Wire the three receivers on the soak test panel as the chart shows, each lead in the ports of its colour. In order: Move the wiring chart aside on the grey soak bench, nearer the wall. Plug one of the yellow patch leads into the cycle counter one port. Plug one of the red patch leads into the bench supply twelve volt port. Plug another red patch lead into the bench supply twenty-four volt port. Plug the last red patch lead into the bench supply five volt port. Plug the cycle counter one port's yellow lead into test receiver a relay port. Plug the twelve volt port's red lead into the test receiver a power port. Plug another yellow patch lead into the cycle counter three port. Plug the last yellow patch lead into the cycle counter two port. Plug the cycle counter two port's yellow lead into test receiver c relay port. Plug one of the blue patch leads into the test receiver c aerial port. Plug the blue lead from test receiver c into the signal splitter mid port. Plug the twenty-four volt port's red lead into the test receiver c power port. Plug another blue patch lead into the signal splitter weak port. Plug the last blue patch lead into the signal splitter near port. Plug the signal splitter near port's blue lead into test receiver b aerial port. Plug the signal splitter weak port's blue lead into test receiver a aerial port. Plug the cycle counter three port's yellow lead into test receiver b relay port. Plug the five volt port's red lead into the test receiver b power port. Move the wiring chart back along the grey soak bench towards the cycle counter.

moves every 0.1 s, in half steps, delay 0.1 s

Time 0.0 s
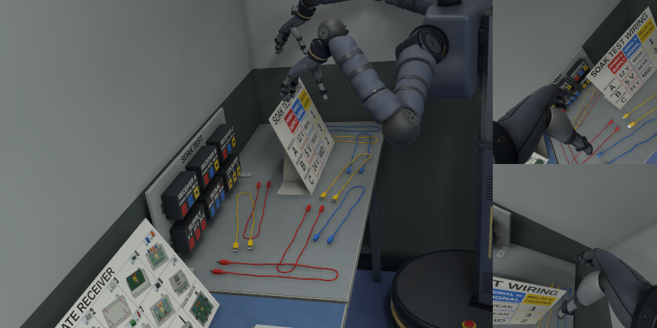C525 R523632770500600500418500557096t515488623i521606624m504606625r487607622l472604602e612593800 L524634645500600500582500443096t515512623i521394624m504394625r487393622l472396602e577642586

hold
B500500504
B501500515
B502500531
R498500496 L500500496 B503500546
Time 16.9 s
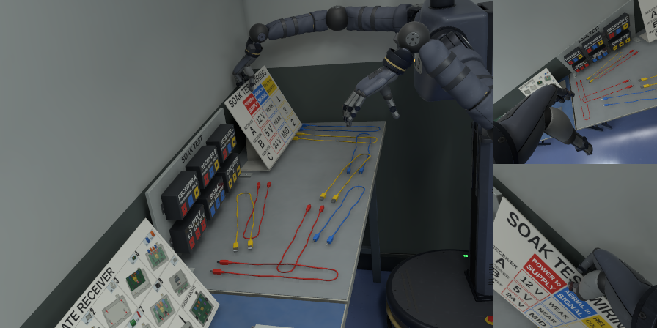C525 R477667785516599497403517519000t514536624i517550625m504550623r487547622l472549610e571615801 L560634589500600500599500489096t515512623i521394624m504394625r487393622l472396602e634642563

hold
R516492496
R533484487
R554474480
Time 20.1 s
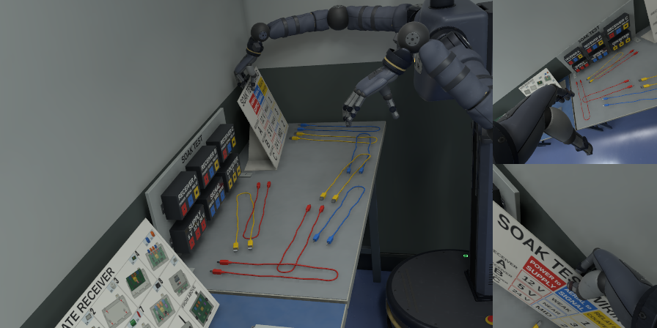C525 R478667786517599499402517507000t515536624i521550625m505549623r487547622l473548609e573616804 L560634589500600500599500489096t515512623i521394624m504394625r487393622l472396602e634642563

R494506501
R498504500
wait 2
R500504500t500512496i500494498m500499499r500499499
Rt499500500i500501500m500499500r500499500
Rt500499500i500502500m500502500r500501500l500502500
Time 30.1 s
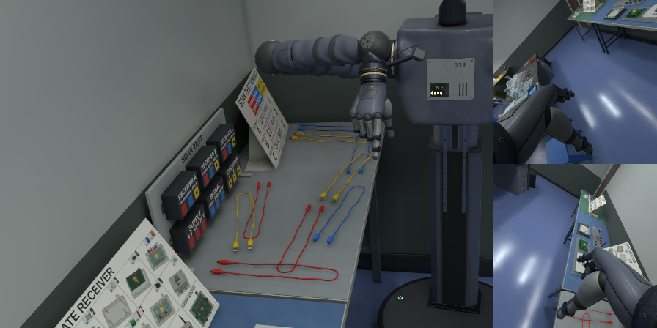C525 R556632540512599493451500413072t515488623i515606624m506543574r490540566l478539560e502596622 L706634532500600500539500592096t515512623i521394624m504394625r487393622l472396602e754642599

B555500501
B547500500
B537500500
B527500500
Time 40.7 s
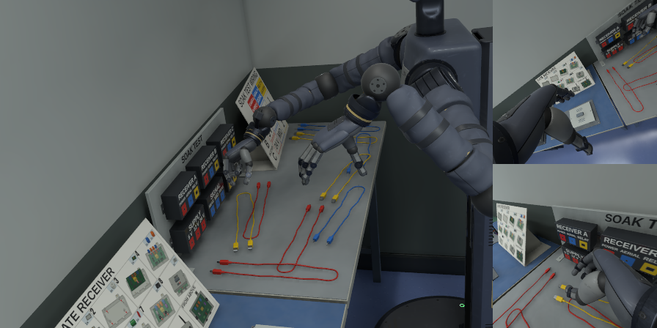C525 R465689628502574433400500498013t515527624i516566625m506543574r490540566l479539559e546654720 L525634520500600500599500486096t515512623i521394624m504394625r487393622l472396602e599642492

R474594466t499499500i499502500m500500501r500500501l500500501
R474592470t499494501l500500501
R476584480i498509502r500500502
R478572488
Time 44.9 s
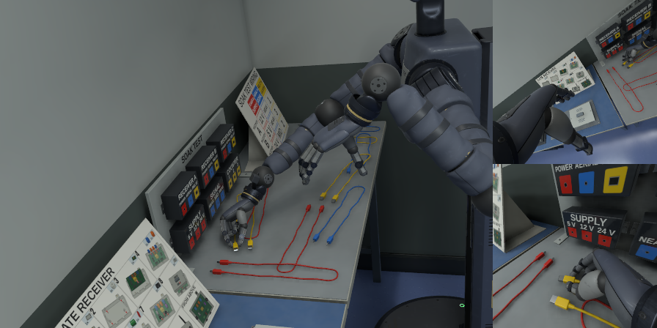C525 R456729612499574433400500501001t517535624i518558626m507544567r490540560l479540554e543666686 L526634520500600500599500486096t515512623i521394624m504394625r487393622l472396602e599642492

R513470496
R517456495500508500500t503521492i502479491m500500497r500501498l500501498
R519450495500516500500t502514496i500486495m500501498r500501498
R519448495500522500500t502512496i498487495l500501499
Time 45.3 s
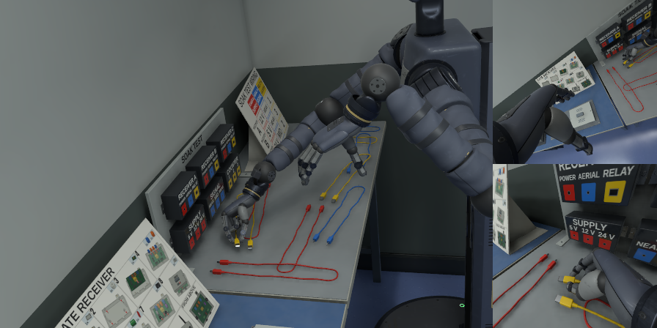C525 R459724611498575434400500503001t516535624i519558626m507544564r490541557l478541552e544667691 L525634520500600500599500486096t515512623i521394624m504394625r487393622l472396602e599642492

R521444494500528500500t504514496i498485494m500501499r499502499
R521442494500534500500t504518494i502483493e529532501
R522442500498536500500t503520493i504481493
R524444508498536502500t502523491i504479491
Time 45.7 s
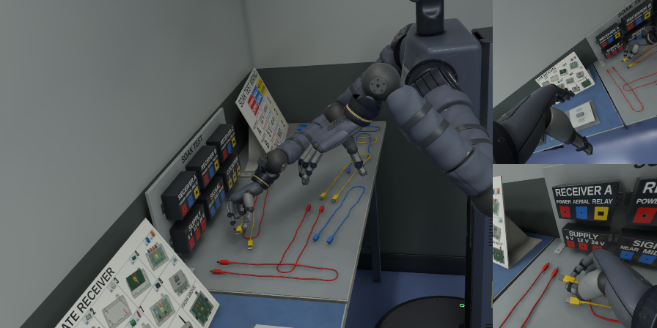C525 R463712610485575435403500523003t518534625i516558626m507545563r490542556l478542551e550674694 L525634520500600500599500486096t515512623i521394624m504394625r487393622l472396602e599642492

R526450520500536500500t501525490i503477489
R524456532500536500500i500475488
R520470545500536500500t504524490
R515486552500536500500e519514505
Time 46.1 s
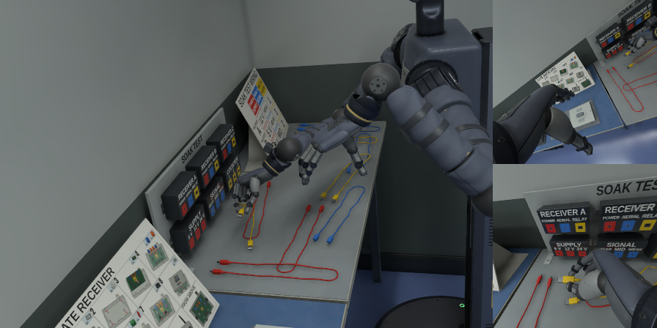C525 R466702614469574440411500546002t516535624i522558626m507545562r490543556l478542551e556679693 L525634520500600500599500486096t515512623i521394624m504394625r487393622l472396602e599642492

R512498557502536500500e517512505
R510504557502536498500e516512501
R508508557500536498500e516514499
R508510557500536500500e516512497
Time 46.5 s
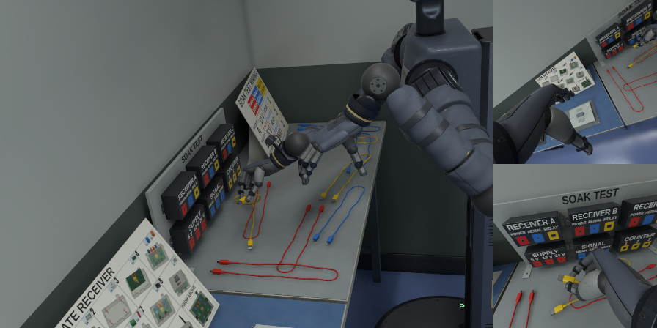C525 R469699627453574452429500570002t518534625i518558626m507545562r490543556l478542551e560682694 L525634520500600500599500486096t515512623i521394624m504394625r487393622l472396602e599642492

R508510559502536500500e514512498
R508508559502536500500e511510494
R506508558500538500500e509508492
R506508556500538500500
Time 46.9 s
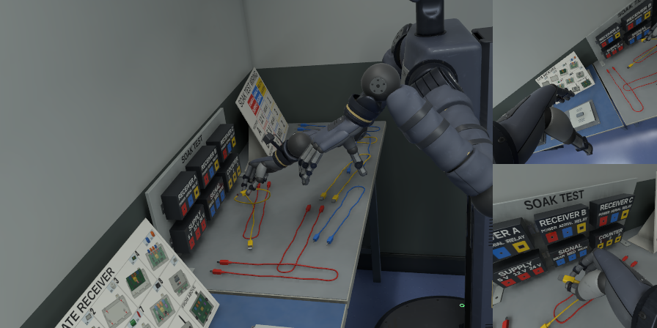C525 R470700641442574467450499587002t518534625i518558626m507545562r490543556l478542551e563684694 L525634520500600500599500486096t515512623i521394624m504394625r487393622l472396602e599642492

R506508558500536500500
R506508558500536500500t503520493i501480492
R506508558500536500500t503513496i500487495
R504506558500536500500t501512496i502489496e497498492
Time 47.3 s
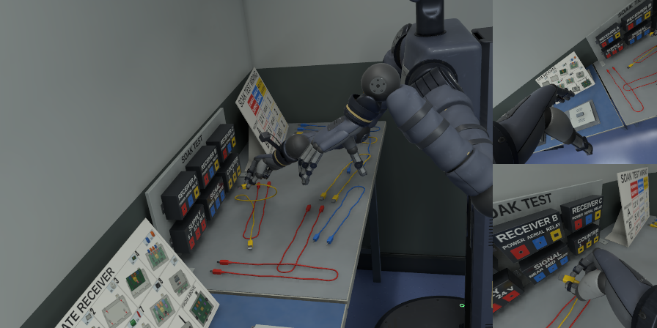C525 R471702654435574483475500597002t519534625i516558625m507545562r490543556l478542551e565686692 L525634520500600500599500486096t515512623i521394624m504394625r487393622l472396602e599642492

R504506558500538500500t499511496e493496495
R504506558500538500500t498511497
R502510559500536498500t498511497
R500512557500536498500
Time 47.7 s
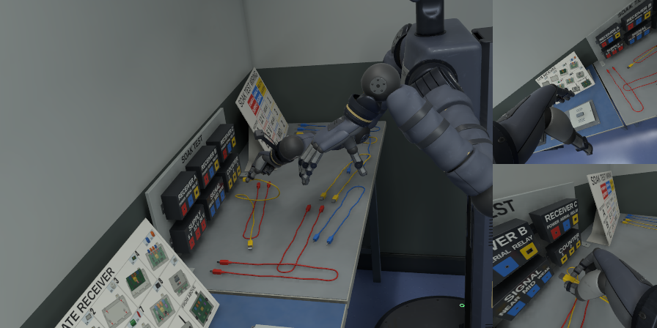C525 R472703667432574501502500600003t521534624i516558625m507545562r490543556l478542551e564686691 L525634520500600500599500486096t515512623i521394624m504394625r487393622l472396602e599642492

R496516556502536500500
R491522550502534500500
R481532544500524500500
R473538533500514500500t498512496
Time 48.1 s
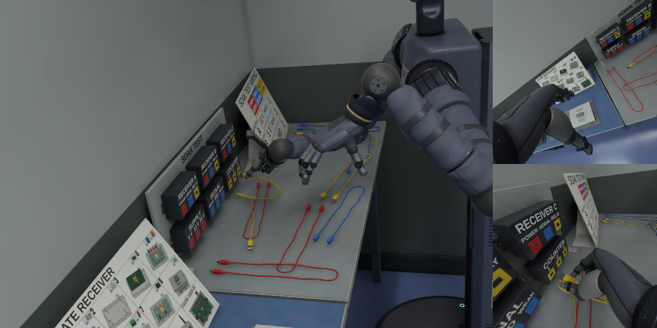C525 R472707680436574519528500596003t520534625i516558625m507545562r490543556l478542551e562684688 L525634520500600500599500486096t515512623i521394624m504394625r487393622l472396602e599642492

R473536521i502488496
R475530510t498515496i502486495
R483520505t499517494i503483493
R490512502t499518494i503482493
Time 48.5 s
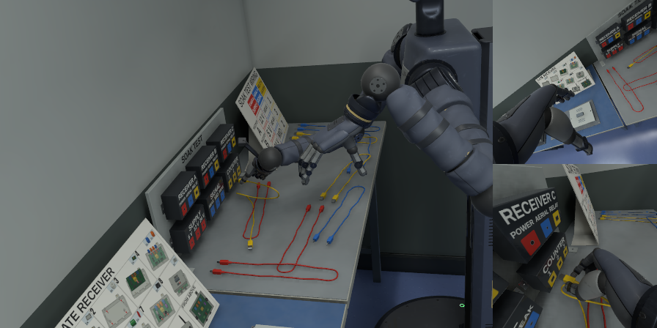C525 R466715685437574523534500594003t519534625i516558625m507545562r490543556l478542551e559682685 L525634520500600500599500486096t515512623i521394624m504394625r487393622l472396602e599642492

R496506501t499512497i502488496
hold
hold
Rt499512496
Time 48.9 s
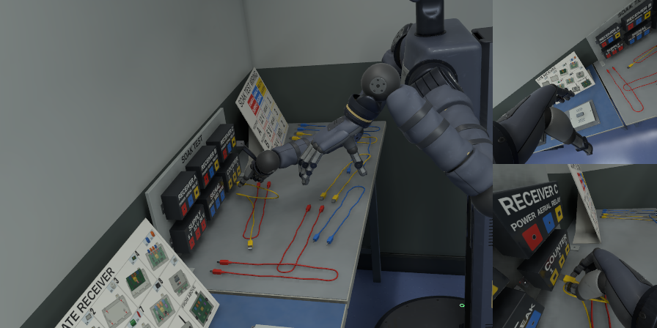C525 R465716685437574523534500594003t518534625i516558626m507545562r490543556l478542551e558682684 L525634520500600500599500486096t515512623i521394624m504394625r487393622l472396602e599642492

R498500502500496500500
R493500505500488500500e504500522
R487502508500484500500
R487500508
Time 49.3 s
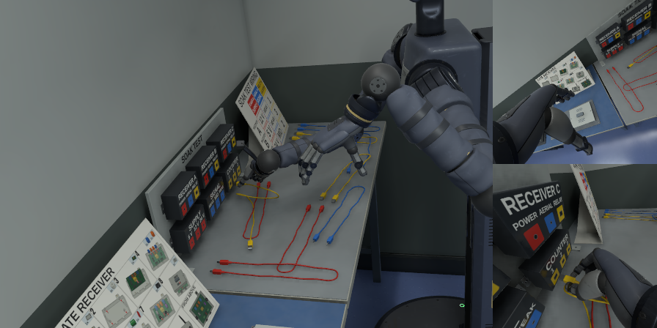C525 R464717685436574521530500595003t518534625i516558626m507545562r490543556l478542551e558682686 L525634520500600500599500486096t515512623i521394624m504394625r487393622l472396602e599642492

R491500506
R492500501
R494500501
R494500501
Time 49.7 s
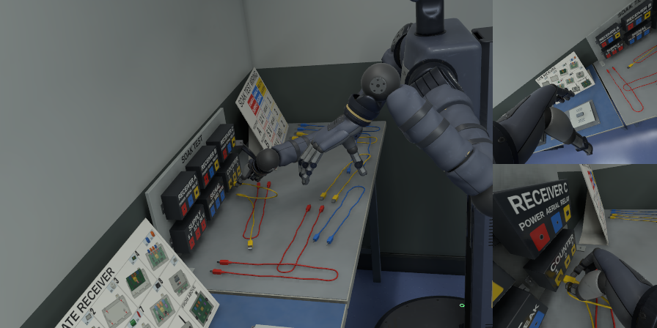C525 R462717686435574518526500596003t517534625i516558626m507545562r490543556l478542551e558681688 L525634520500600500599500486096t515512623i521394624m504394625r487393622l472396602e599642492

R494500503
hold
Rt501515495i503485494
Rt502517494i503483493
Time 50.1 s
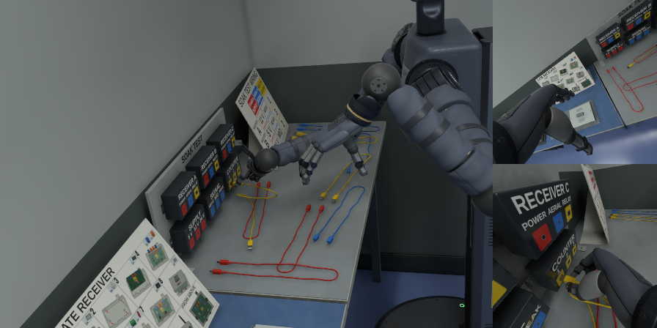C525 R461717687435574518526500596003t517534625i516558626m507545562r490543556l478542551e557680688 L526634520500600500599500486096t515512623i521394624m504394625r487393622l472396602e599642492

Rt502520493i504480492
Rt503526489i505474488
R496500503498498500500t503531487i505470485
R494500501i503469484
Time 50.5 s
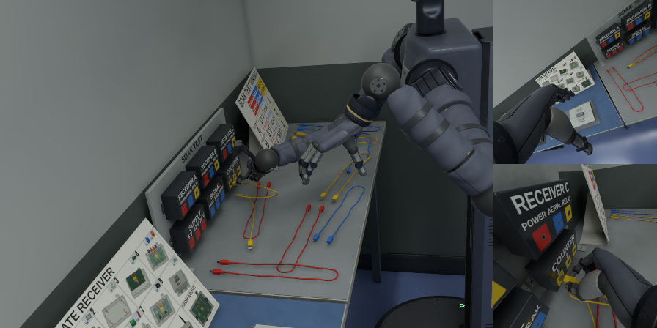C525 R461717687435574518527500596002t517534625i519558626m507545562r490543556l478542551e557681688 L526634520500600500599500486096t515512623i521394624m504394625r487393622l472396602e599642492

R492502503500502500500i506470485
R491502504t504531486
R488500502498504500500
R488502502498506500500
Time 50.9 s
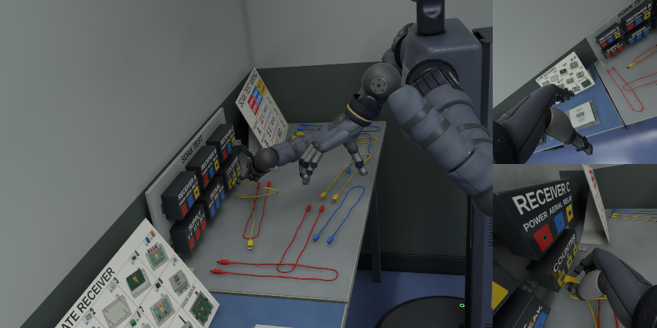C525 R460717687435574518527500596002t516535625i516558625m507545562r490543556l478542551e556680687 L526634520500600500599500486096t515512623i521394624m504394625r487393622l472396602e599642492

R486500502498506502500
R487500504498504502500
R487502506498500500500
R485502507
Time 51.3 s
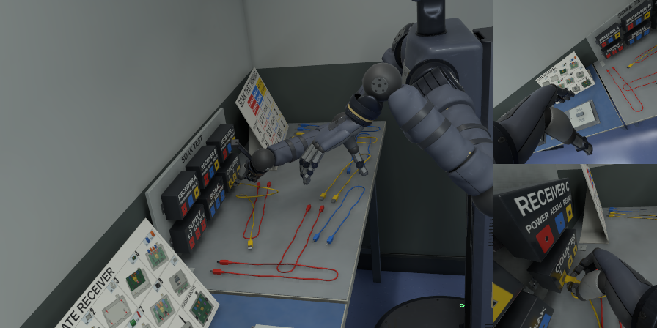C525 R459716687436574519531502595001t515535624i516558625m507545562r490543556l478542551e555679685 L526634520500600500599500486096t515512623i521394624m504394625r487393622l472396602e599642492

R484500503500504502500t507530487
R484500499500510502500e476478488
R484504499500512502500e472474489
R486506502500506500500e483484497
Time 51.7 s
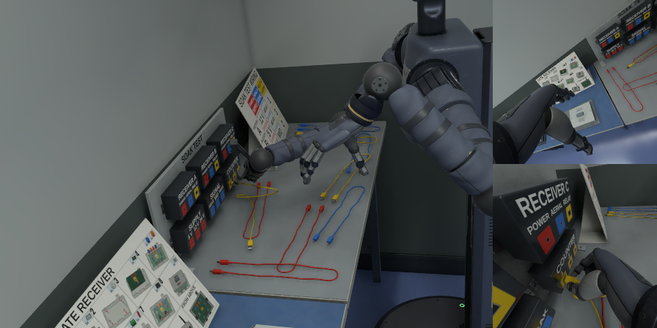C525 R458716687436574521534502594001t515535624i516559625m507545562r490543556l478542551e553677684 L526634520500600500599500486096t515512623i521394624m504394625r487393622l472396602e599642492

R491504506500492500500e503502516
R491504508500484500500
R489502506500492500500
R489502504500502500500
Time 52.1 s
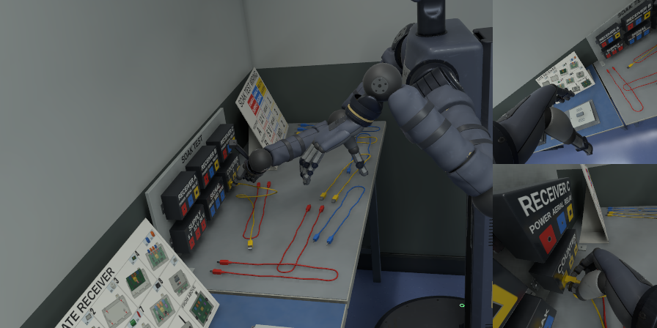C525 R458717687436574520531502595001t515535624i516559625m507545562r490543556l478542551e552677687 L526634520500600500599500486096t515512623i521394624m504394625r487393622l472396602e599642492

R488502502
hold
hold
R498500502
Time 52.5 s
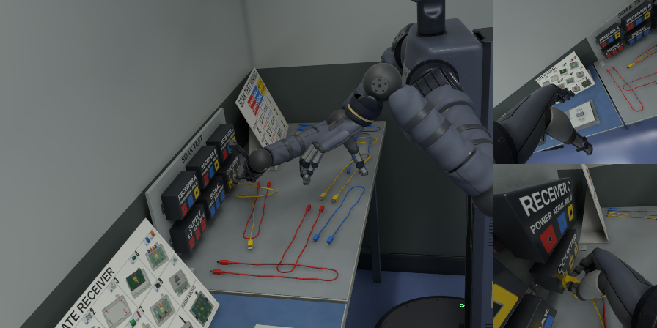C525 R458717687436574521533502595001t515535624i516559625m507545562r490543556l478542551e552676686 L526634520500600500599500486096t515512623i521394624m504394625r487393622l472396602e599642492

R504500499t508529487
R502500500
Rt505523491i505476490
Rt501508498i501492498
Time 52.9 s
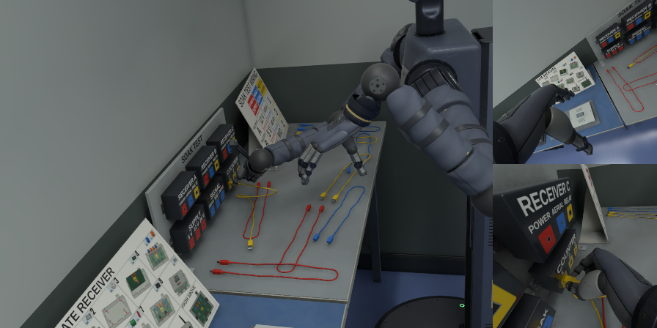C525 R458717687436574520532502595002t517535625i516558625m507545562r490543556l478542551e553677687 L525634520500600500599500486096t515512623i521394624m504394625r487393622l472396602e599642492

Rt499499500i500501500
R498500500t500498500i500502500
Rt500497499i500503499
R500500500t500496500i499503500
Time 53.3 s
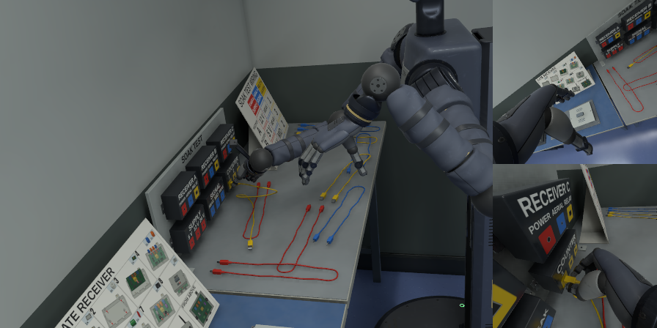C525 R458716687436574520532502595005t516533625i516561626m507545562r490543556l478542551e553677687 L525634520500600500599500486096t515512623i521394624m504394625r487393622l472396602e599642492

Rt499494500i499506500m500499505r500500503l500498504
Rt499496500i499504500m500499504r500499504l500499503
Ri500502500m500499507r500498507l501498505
Rm500500504r500499504l501500503
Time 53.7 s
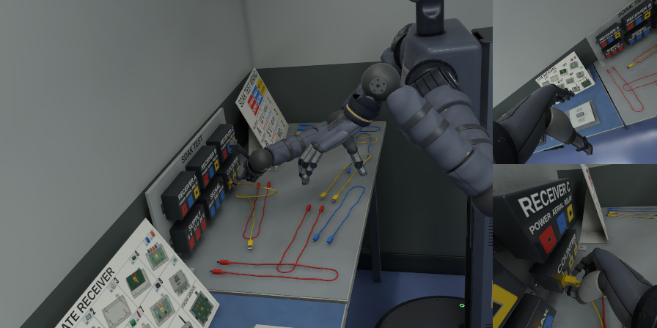C525 R458716687436574520532502595012t515527625i515566626m507544566r490542558l478540554e553677687 L525634520500600500599500486096t515512623i521394624m504394625r487393622l472396602e599642492

Rr500501503l500500503
Rm500500502r500500502l500500502
Rr500500502
Rm499500502l501500501
Rm499500502r500500501l501500501
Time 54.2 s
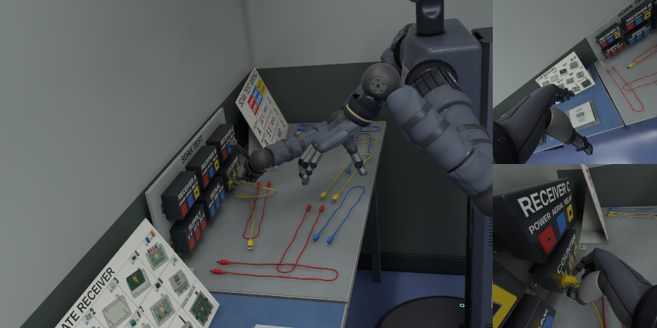C525 R458716687436574520532502595013t515527624i515566626m507543571r490541564l478540558e553677687 L525634520500600500599500486096t515512623i521394624m504394625r487393622l472396602e599642492

R502496500m500500502r500499501
R510480498500498500500m500500502
R518462497500492500500m500501502r500499501l500499501
R526446497502482500500
R530436499506470499500
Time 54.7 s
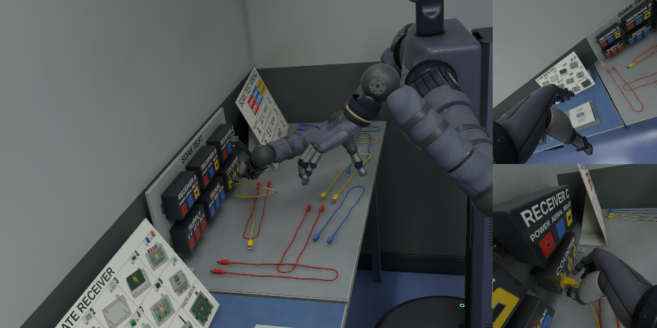C525 R460712686436574519530502595013t515527624i515567626m506543573r490540566l479539559e555678689 L525634520500600500599500486096t515512623i521394624m504394625r487393622l472396602e599642492

R534434506508464497500e531510574
R533434513506464497500e530500578
R531436517506464499500e530496578
R530436521506464499500e532490576
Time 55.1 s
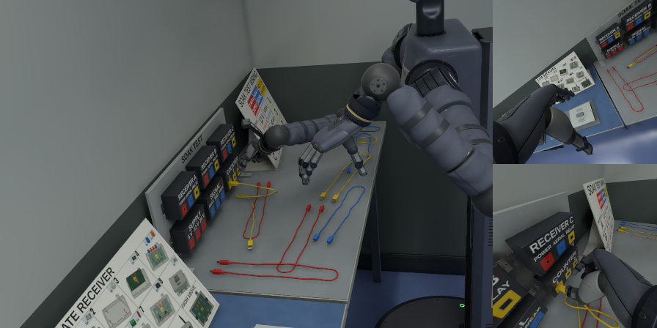C525 R467698687434575506506498600013t515527624i515566626m506544574r490540566l479539560e561681704 L525634520500600500599500486096t515512623i521394624m504394625r487393622l472396602e599642492

R531436525506464499500e532486578
R531434527506464501500e534478577
R532436529506464501500e536474577
R530436529506464501500e536468575
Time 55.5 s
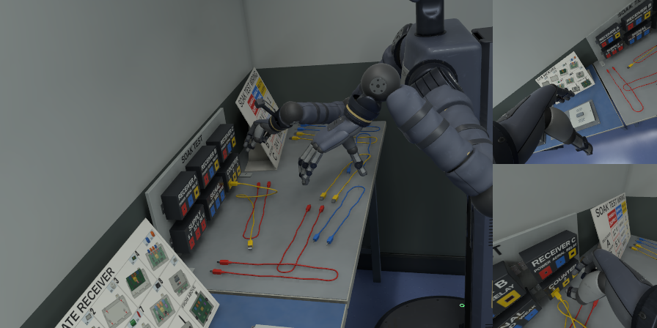C525 R474685691434575492480493598013t515527624i515566626m506544574r490540566l479539560e568678720 L525634520500600500599500486096t515512623i521394624m504394625r487393622l472396602e599642492

R530438529506464501500e537464573
R529436527507464503500e539460572
R529436527507464503500e543454570
R530436529505464503500e549448569
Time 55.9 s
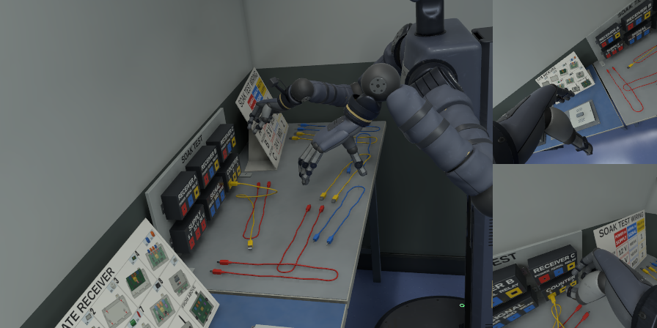C525 R480671697438575478455488588013t515527624i515566626m506544574r490540566l479539560e576670736 L525634520500600500599500486096t515512623i521394624m504394625r487393622l472396602e599642492

R530436529505464503500e550442564
R530438529505464503500e551436560
R529436527505464503500e555430557
R529436527505464503500e558426553
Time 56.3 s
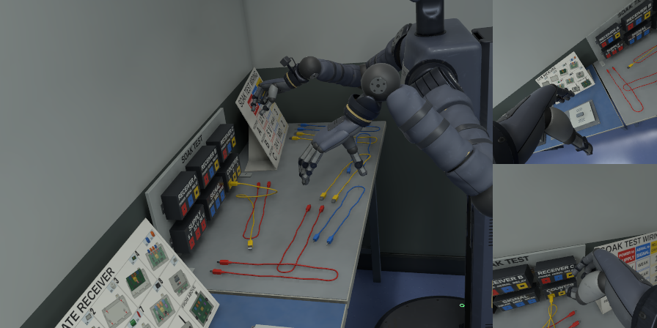C525 R487657702444575466433483573013t515527624i515566626m506544574r490540566l479539560e587658750 L525634520500600500599500486096t515512623i521394624m504394625r487393622l472396602e599642492

R530434529505466503500e559422546
R530434529503472504500e558422539
R529436525500484502500
R526446520
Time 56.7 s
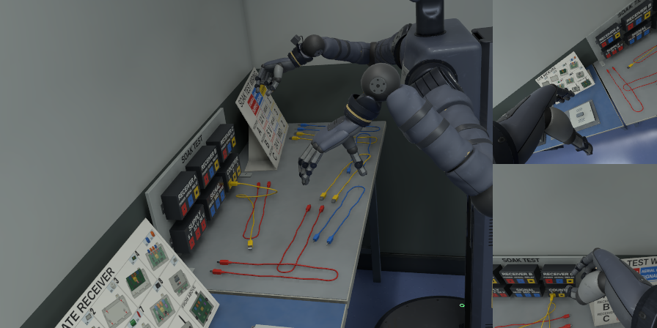C525 R493643708451575456419479554013t515527624i515566626m506544574r490540566l479539560e599642760 L525634520500600500599500486096t515512623i521394624m504394625r487393622l472396602e599642492

R516468511500498500500
hold
hold
hold
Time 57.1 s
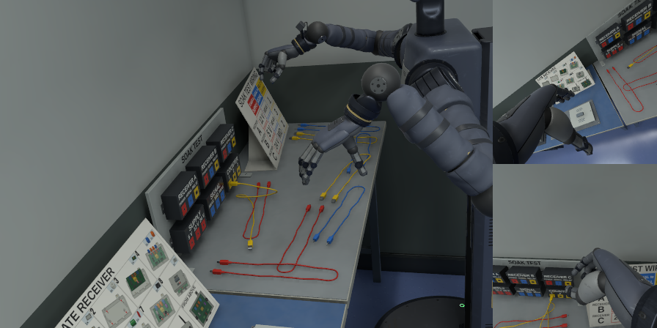C525 R497636711452575454417479552013t515527624i515566626m506544574r490540566l479539560e604635762 L526634520500600500599500486096t515512623i521394624m504394625r487393622l472396602e599642492

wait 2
Lm500501500
Li498500500m500515500r500508501l500501501
Li496500500m500547485r500538496l502520507
Li495500500m501555465r502563471l505552498
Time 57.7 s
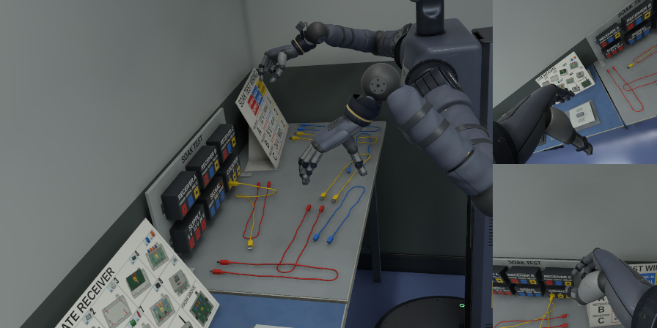C525 R497636711452575454417479552013t515527624i515566626m506544574r490540566l479539560e604635762 L525634520500600500599500486096t515512623i521394624m504398625r487395622l472396602e599642492

Lm502541453r502553450l507562471
Li498500500m502517465r502526452l505540452
Lr501504474l502513464
Lm501501495l500500483
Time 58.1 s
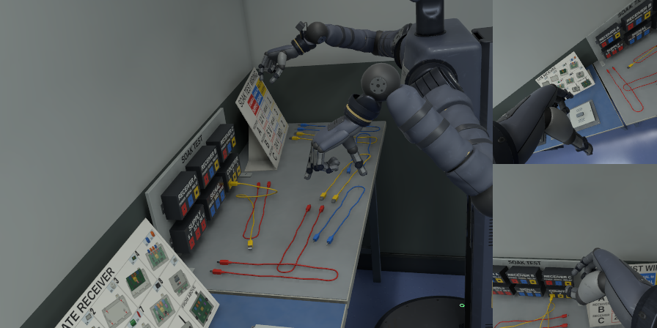C525 R497636711452575454417479552013t515527624i515566626m506544574r490540566l479539560e604635762 L525634520500600500599500486072t515512623i516396624m505454584r489459583l478458588e599642492

Lr500500497
Lm500500499r500500498l500499497 B500500495
B500500480
R500500502 B500500462
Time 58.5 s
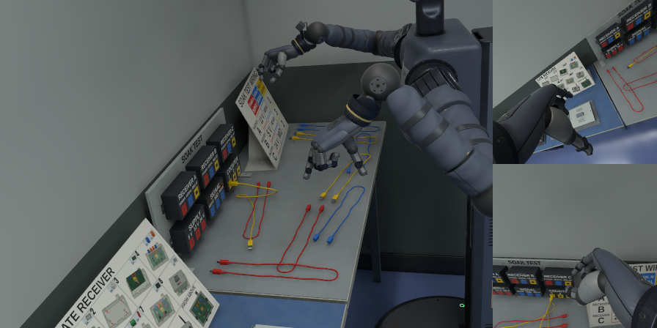C525 R497636711452575454417479552013t515527624i515566626m506544574r490540566l479539560e604635762 L525634520500600500599500486072t515512623i515395624m507456575r490460567l478462561e599642492

L499498504 B500500450
R501500506 Ll501500500 B500500449
B500500457
B500500474
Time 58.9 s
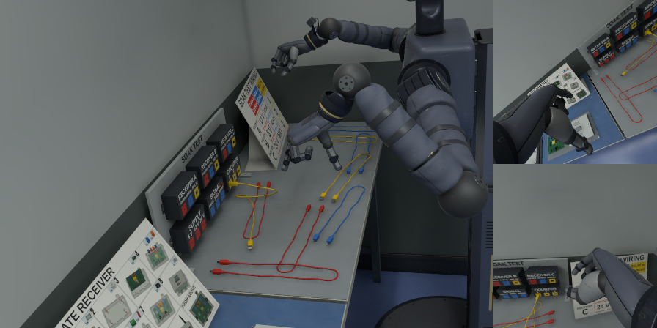C525 R510636727447575461425479562013t515527624i515566626m506544574r490540566l479539560e622635763 L512634534500600500596500473072t515512623i515394624m506456574r490460566l478461560e582642495

L501502496
R498500494 L500502494
hold
hold
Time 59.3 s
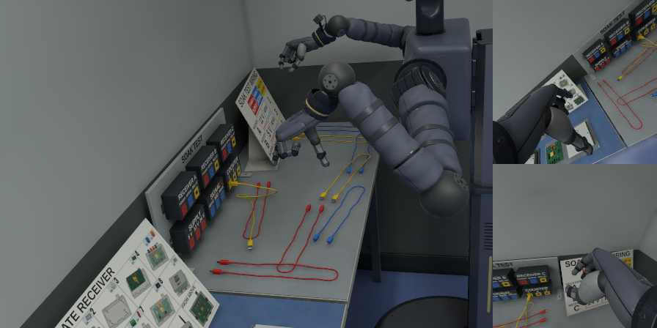C525 R515636731445575463428479566013t515527624i515566626m506544574r490540566l479539560e629635763 L508634539500600500595500468072t515512623i515394624m506456574r490460566l479461560e576642497

hold
hold
hold
hold
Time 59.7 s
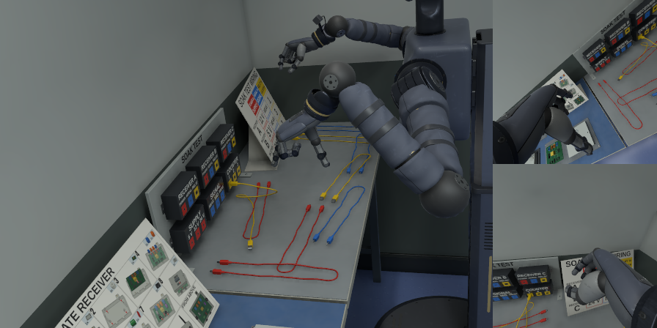C525 R515636731445575463428479566013t515527624i515566626m506544574r490540566l479539560e628635763 L509634539500600500595500469072t515512623i515394624m506456574r490460566l479461560e576642497

hold
Le491510503
Le482516509
Lt500498500i500501500
